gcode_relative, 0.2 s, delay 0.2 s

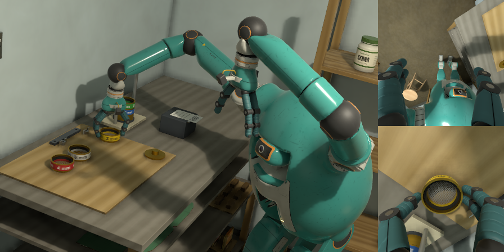R 387 -598 837, 0 -1 -100, 98 -20 0, 77, tips 0 -46 146, 12 48 147, -12 47 147. L 423 121 1205, 0 0 -100, 0 -100 0, 126, tips 0 75 145, 12 -74 147, -12 -74 147. Base. Camera 1378 1222 1774, -55 -74 -39, -83 53 15

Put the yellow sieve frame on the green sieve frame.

T1 G91 G1 X0.0 Y0.0 Z0.0 A0.0 B0.0 C0.0 S54.6
T1 M100 (thumb) 0.0 11.2 -1.4
T1 M100 (index) 0.0 -9.0 -0.7
T1 M100 (middle) 0.0 -10.5 -2.2
